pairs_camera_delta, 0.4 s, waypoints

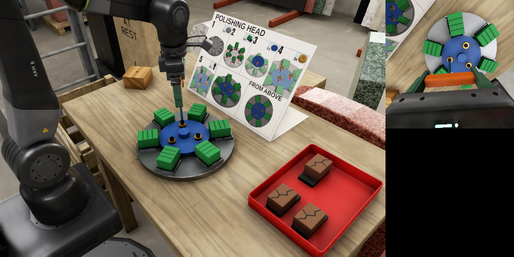R -38 -103 864, 7 77 63, 0 63 -78, 95. Base. Camera 631, -6 -77 -64

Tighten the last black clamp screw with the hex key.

position x=+0 y=+5 z=+4 rotation rx=-0.1 ry=-0.6 rz=-0.5 grip=-10
